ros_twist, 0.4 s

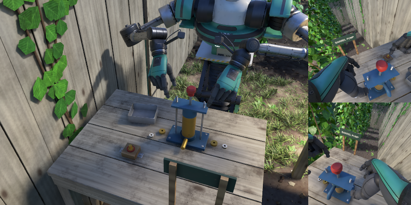R 499 -138 250, 0 40 -92, 100 1 0, 45, tips 15 5 124, 15 88 126, 6 44 74, -10 40 66, -21 39 60. L 498 21 250, -1 -40 -92, -100 0 1, 46, tips 15 -5 124, 15 -88 125, 6 -43 74, -10 -40 66, -21 -39 59. Base. Camera 1279 115 833, -72 -30 -62, -36 93 -3

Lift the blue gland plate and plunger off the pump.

right_twist: {linear: {x: -0.002, y: 0.038, z: -0.006}, angular: {x: 0.00, y: 0.00, z: 0.00}}
right_gripper: {position: 0.045}
right_thumb: {thumb_x: 0.000, thumb_y: 0.000, thumb_z: 0.000}
right_index: {index_x: 0.000, index_y: 0.000, index_z: 0.000}
right_middle: {middle_x: 0.000, middle_y: 0.000, middle_z: 0.000}
right_ring: {ring_x: 0.000, ring_y: 0.000, ring_z: 0.000}
right_little: {little_x: 0.000, little_y: 0.000, little_z: 0.000}
left_twist: {linear: {x: 0.000, y: -0.039, z: -0.007}, angular: {x: 0.00, y: 0.01, z: 0.01}}
left_gripper: {position: 0.046}
left_thumb: {thumb_x: 0.000, thumb_y: 0.000, thumb_z: 0.000}
left_index: {index_x: 0.000, index_y: 0.000, index_z: 0.000}
left_middle: {middle_x: 0.000, middle_y: 0.000, middle_z: 0.000}
left_ring: {ring_x: 0.000, ring_y: 0.000, ring_z: 0.000}
left_little: {little_x: 0.000, little_y: 0.000, little_z: 0.000}
cmd_vel: {linear: {x: 0.000, y: 0.000}, angular: {z: 0.000}}
